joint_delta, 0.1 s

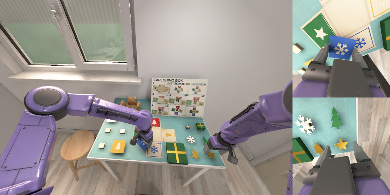R joints 148 -1 -19 126 32 -30 -31, 389 -348 47, 0 0 -100, 1 -100 0, 72. L joints 115 19 55 109 -54 -70 57, 423 40 45, 0 0 -100, -65 -76 0, 76. Torso joints 669. Base. Camera 135 6 625, 77 6 -64, 7 -100 0

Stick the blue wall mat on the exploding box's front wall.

L449467564488479453269497 B500500500
